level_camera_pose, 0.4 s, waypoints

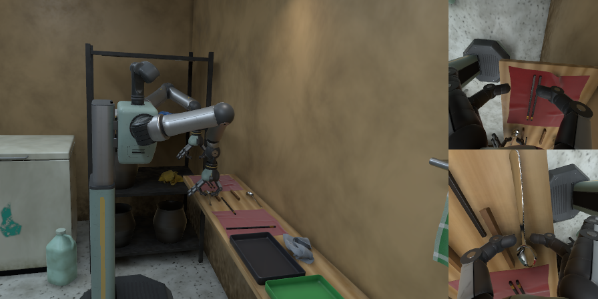R -39 679 1842, -4 100 0, -99 -4 -12, 20, tips 0 -20 129, 23 100 131, 0 18 131, -23 100 132. L -137 586 2212, 0 100 0, 95 0 30, 39, tips 0 29 129, 23 -102 129, 0 -28 130, -23 -102 130. Base. Camera 691, 1 23 97, 100 -6 0
R490670710496600500401496488020t500500500i500500500m500500500r500500500 L466646803500600500595500530039t500500500i500500500m500500500r500500500 B500500500

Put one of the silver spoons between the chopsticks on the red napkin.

R490670710496600499401496488008t500506500i500502498m500493500r500503498 L466646803500600500595500530040i500501501
